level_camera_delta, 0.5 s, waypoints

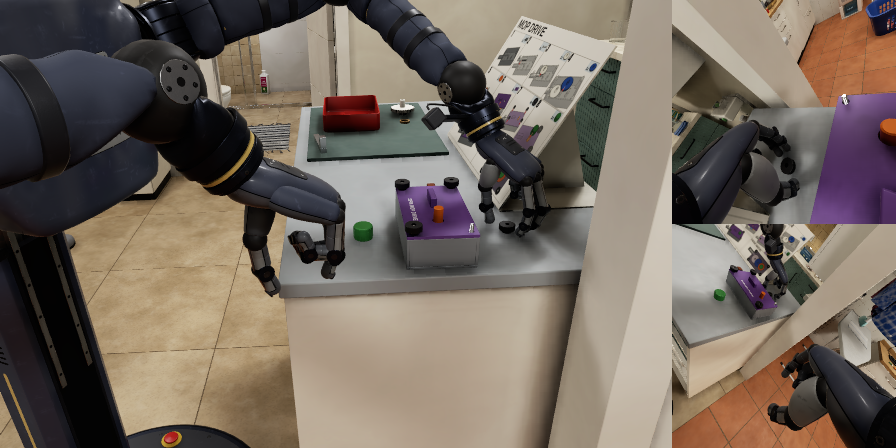R -46 280 449, 0 100 0, 90 0 43, 27, tips 15 17 124, 15 75 125, 6 43 74, -10 41 66, -21 39 59. L 250 386 754, 0 100 0, -72 0 69, 41, tips 15 -19 124, 24 -75 126, 6 -75 125, -10 -41 65, -21 -39 59. Base. Camera 1286, -2 45 89, 100 4 0

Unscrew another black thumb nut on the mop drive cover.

R500500500500498501499t501500500i500500500m500500500l501499499 L490440510500529500501t500500500i500501500m500499500r500500501l500500500 B500500500
